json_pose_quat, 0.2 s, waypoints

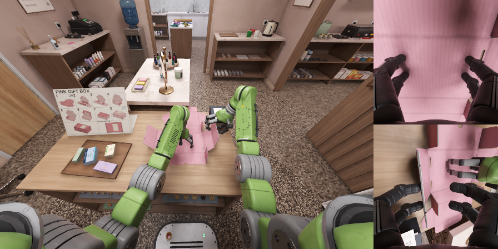R 574 -155 128, 0 45 -89, -1 89 45, 45, tips 18 -31 131, 18 30 131, -18 31 131, -18 -31 131. L 551 24 17, 1 0 -100, 0 100 0, 105, tips 18 60 147, 18 -61 146, -18 -61 147, -18 60 147. Base. Camera 110 -1 662, 69 -1 -73, -2 -100 0
{"right": {"position": [0.574, -0.155, 0.128], "rotation": [0.001, -0.005, 0.973, 0.231], "gripper": 0.045, "thumb": [0.018, -0.031, 0.131], "index": [0.018, 0.030, 0.131], "middle": [-0.018, 0.031, 0.131], "ring": [-0.018, -0.031, 0.131]}, "left": {"position": [0.551, 0.024, 0.017], "rotation": [0.004, 0.000, 1.000, 0.001], "gripper": 0.105, "thumb": [0.018, 0.060, 0.147], "index": [0.018, -0.061, 0.146], "middle": [-0.018, -0.061, 0.147], "ring": [-0.018, 0.060, 0.147]}, "base": [0.000, 0.000, 0.000]}

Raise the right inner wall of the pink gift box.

{"right": {"position": [0.574, -0.135, 0.138], "rotation": [-0.001, -0.005, 0.978, 0.209], "thumb": [0.018, -0.031, 0.130], "index": [0.018, 0.030, 0.130], "middle": [-0.018, 0.030, 0.132], "ring": [-0.018, -0.029, 0.130]}, "left": {"position": [0.549, 0.025, 0.005], "rotation": [-0.001, -0.003, 1.000, 0.011], "gripper": 0.112, "thumb": [0.018, 0.061, 0.146], "index": [0.018, -0.066, 0.147], "ring": [-0.018, 0.060, 0.146]}, "base": [-0.001, 0.000, 0.000]}
